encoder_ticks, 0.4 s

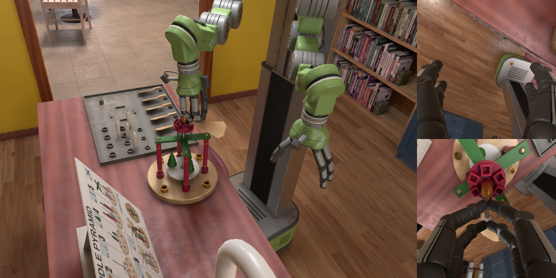R joints -39 31 48 35 71 -148 -114, 472 197 271, -10 13 -99, -80 -61 0, 0, tips 18 -5 147, 18 7 147, -18 6 146, -18 -6 146. L joints 47 -26 94 48 65 -155 124, 330 498 237, 1 0 -100, 27 -96 0, 126, tips 18 74 147, 18 -74 147, -18 -74 147, -18 74 147. Torso joints 804. Base. Camera 965 945 879, -47 -64 -61, -83 56 4
1607,2399,2589,2444,2859,365,749,0,18,-5,147,18,7,147,-18,6,146,-18,-6,146,2586,1754,3115,2593,2789,287,3461,126,18,74,147,18,-74,147,-18,-74,147,-18,74,147,804,0,0,2048

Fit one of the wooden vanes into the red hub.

1616,2401,2558,2447,2857,389,726,0,18,2,144,18,-5,143,-18,-1,143,-18,1,143,2583,1762,3113,2586,2788,287,3463,126,18,74,147,18,-74,147,-18,-74,147,-18,74,147,803,0,0,2048
